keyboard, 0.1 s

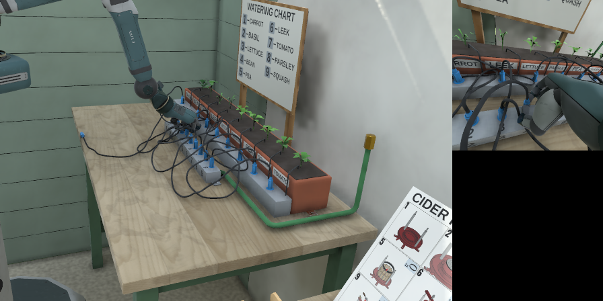R -102 551 1442, 8 89 46, 98 1 -20, 3, tips 18 34 107, 18 58 109, 6 45 63. Base. Camera 1427, 2 39 92, 100 -6 0

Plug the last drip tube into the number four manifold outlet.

> f2 s1 x3
